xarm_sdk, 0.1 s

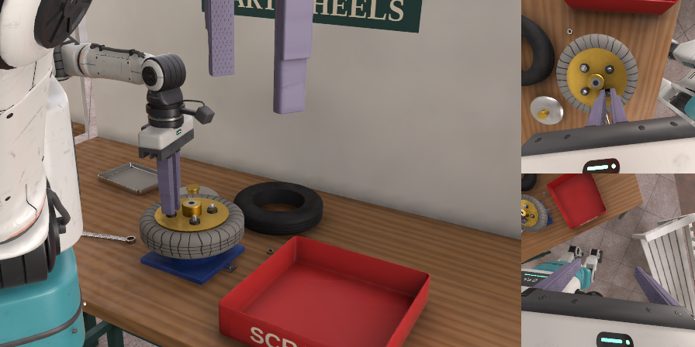R 280 -277 492, 0 0 -100, 0 -100 0, 128. L 359 244 120, 0 0 -100, -72 -70 0, 12. Base. Camera 53 -747 620, 41 82 -39, 90 -44 1
right.set_servo_cartesian([279.9, -276.6, 492.0, -180.0, 0.0, -0.1])
right.set_gripper_position(850)
left.set_servo_cartesian([359.3, 243.9, 119.6, 180.0, -0.1, -45.9])
left.set_gripper_position(79)
base.move(0.0, 0.0, 0.0)

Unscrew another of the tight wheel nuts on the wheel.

right.set_servo_cartesian([279.9, -276.8, 492.2, -180.0, 0.0, -0.1])
left.set_servo_cartesian([359.1, 243.9, 119.3, 180.0, -0.1, -17.3])
left.set_gripper_position(0)
base.move(0.1, 0.1, 0.0)
